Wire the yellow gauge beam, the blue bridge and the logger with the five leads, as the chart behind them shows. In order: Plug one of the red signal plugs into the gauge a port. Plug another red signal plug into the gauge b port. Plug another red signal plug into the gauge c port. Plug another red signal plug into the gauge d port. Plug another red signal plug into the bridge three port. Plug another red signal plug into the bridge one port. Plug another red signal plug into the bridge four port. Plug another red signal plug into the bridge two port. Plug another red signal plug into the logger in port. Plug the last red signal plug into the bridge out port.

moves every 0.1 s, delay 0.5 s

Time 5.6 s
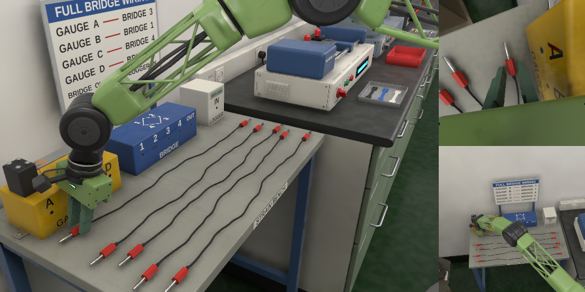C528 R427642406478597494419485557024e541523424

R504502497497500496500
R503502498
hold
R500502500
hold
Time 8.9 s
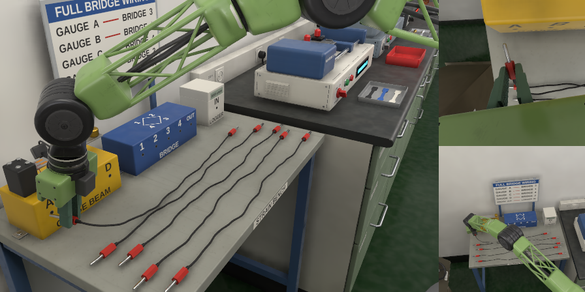C528 R428630397484598507540500592014e542524413

hold
R501500504
R501500508
R499499508500501500500
R497499505
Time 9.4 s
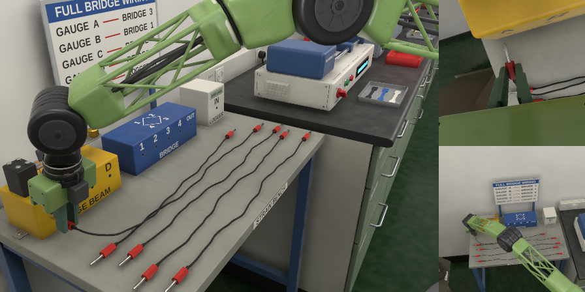C528 R427633398485598509551500586014e541527413

R494500505
R492500506
R491501506
R489500507
R488500507
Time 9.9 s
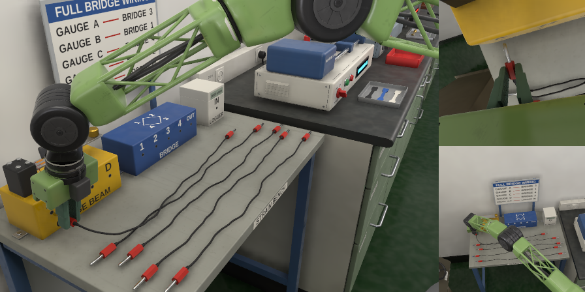C528 R426633401485598509551500586014e541527415

R487500507
R488500507
R486500508500499502500
hold
hold
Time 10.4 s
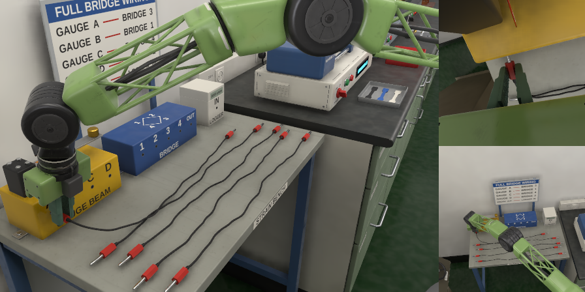C528 R421633404486599509551500586015e539535417

R498500500
R501500498
R502500499
hold
hold
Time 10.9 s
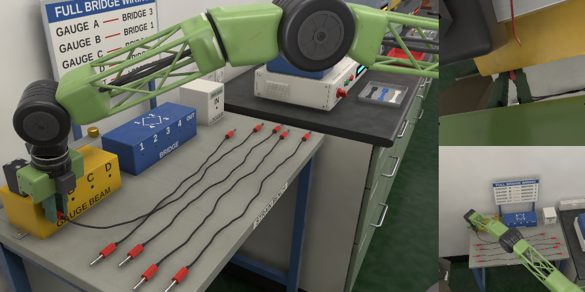C528 R419633405486599509551500586014e537540418

R500500500500500500500
hold
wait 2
R500500499500500500510
R501500499
R502499499
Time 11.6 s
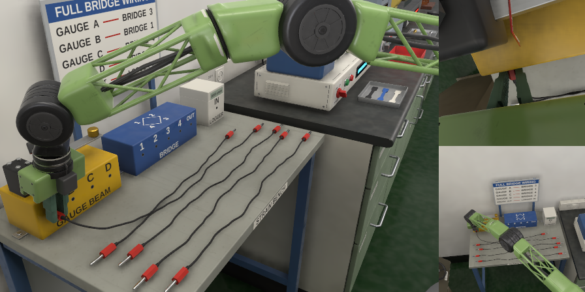C528 R419633405484598509551500586014e538537418

hold
hold
R500500500
R501497500
R503492499500499499500
R505489498500496499500
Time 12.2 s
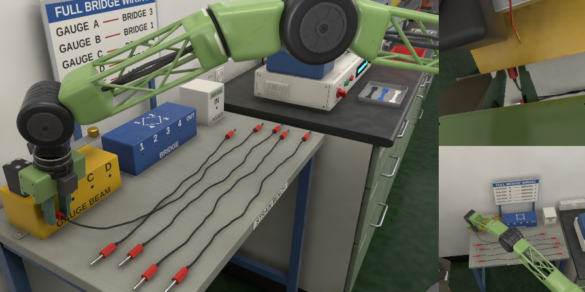C528 R419633405484598509550500586025e538536418

R510490497500488500500
R516492495500480500500
R520494494500474500500
R522498494500470500500
R523498494500468500500
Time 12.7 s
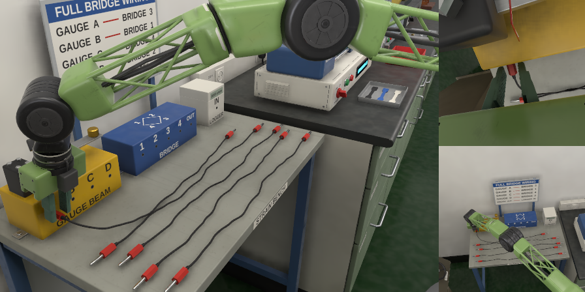C528 R420630404485598508548500588025e539533418

R524497494500468499500
R523499494500468499500
R523499494500468500500
R524498494500468500500
R524498494500468499500
